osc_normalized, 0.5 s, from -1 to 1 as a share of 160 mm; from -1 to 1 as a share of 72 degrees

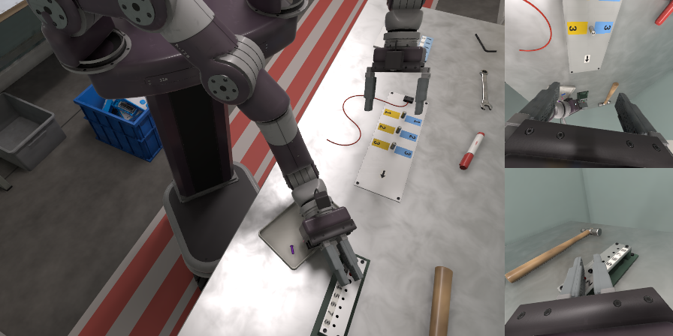R 567 84 54, 98 -9 -16, -9 -100 1, 18. L 318 348 152, 56 -29 -78, 77 54 35, 94. Camera 674 -161 691, -52 25 -82, 44 90 -1

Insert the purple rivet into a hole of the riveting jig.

[0.003, 0.000, 0.037, -0.007, 0.004, 0.007, 0.71, 0.000, -0.001, 0.000, 0.000, 0.000, 0.000, -1.00]
